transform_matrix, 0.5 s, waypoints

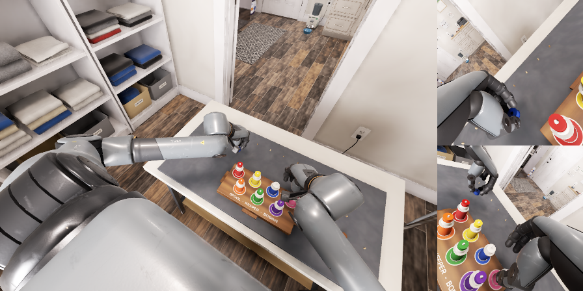R 448 -8 176, 0 1 -100, 89 46 0, 44, tips 17 17 124, 26 77 124, 6 77 125, -13 40 66. L 533 226 116, 1 0 -100, -97 25 -1, 13, tips 17 -32 123, 25 -62 124, 6 -60 124, -13 -41 58. Camera 112 42 724, 51 34 -80, 55 -83 0
right matrix: -0.455 0.890 -0.003 0.448 0.890 0.455 0.009 -0.008 0.009 0.002 -1.000 0.176; gripper: 0.044; thumb: 0.017 0.017 0.124; index: 0.026 0.077 0.124; middle: 0.006 0.077 0.125; ring: -0.013 0.040 0.066
left matrix: -0.246 -0.969 0.006 0.533 -0.969 0.246 0.001 0.226 -0.003 -0.005 -1.000 0.116; gripper: 0.013; thumb: 0.017 -0.032 0.123; index: 0.025 -0.062 0.124; middle: 0.006 -0.060 0.124; ring: -0.013 -0.041 0.058

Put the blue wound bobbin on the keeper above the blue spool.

right matrix: -0.350 0.937 -0.003 0.472 0.937 0.350 0.005 -0.119 0.005 -0.001 -1.000 0.174; middle: 0.006 0.076 0.125
left matrix: -0.344 -0.939 -0.004 0.500 -0.939 0.344 -0.003 0.105 0.004 0.003 -1.000 0.139; gripper: 0.000; thumb: 0.018 -0.040 0.121; index: 0.025 -0.057 0.123; middle: 0.006 -0.056 0.122; ring: -0.013 -0.042 0.057
